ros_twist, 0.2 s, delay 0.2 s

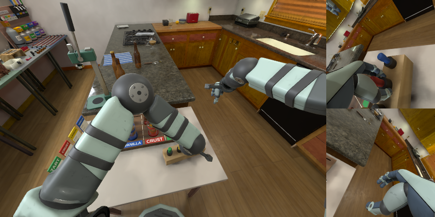R 637 -133 251, 0 1 -100, 100 1 0, 46, tips 12 10 104, 20 68 106, 6 68 106, -9 34 55. L 447 -50 73, 0 0 -100, -99 10 0, 23, tips 13 -21 104, 20 -57 105, 5 -57 105, -8 -34 54. Base. Camera 134 17 641, 68 16 -71, 22 -98 0

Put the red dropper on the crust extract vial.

right_twist: {linear: {x: 0.000, y: 0.000, z: 0.000}, angular: {x: 0.00, y: 0.00, z: 0.00}}
right_gripper: {position: 0.046}
right_thumb: {thumb_x: 0.000, thumb_y: 0.000, thumb_z: 0.000}
right_index: {index_x: 0.000, index_y: 0.000, index_z: 0.000}
right_middle: {middle_x: 0.000, middle_y: 0.000, middle_z: 0.000}
right_ring: {ring_x: 0.000, ring_y: 0.000, ring_z: 0.000}
left_twist: {linear: {x: 0.003, y: 0.002, z: 0.139}, angular: {x: 0.00, y: 0.00, z: 0.00}}
left_gripper: {position: 0.007}
left_thumb: {thumb_x: 0.000, thumb_y: 0.000, thumb_z: 0.000}
left_index: {index_x: 0.000, index_y: 0.000, index_z: 0.000}
left_middle: {middle_x: 0.000, middle_y: 0.000, middle_z: 0.000}
left_ring: {ring_x: 0.000, ring_y: 0.000, ring_z: -0.006}
cmd_vel: {linear: {x: 0.000, y: 0.000}, angular: {z: 0.00}}
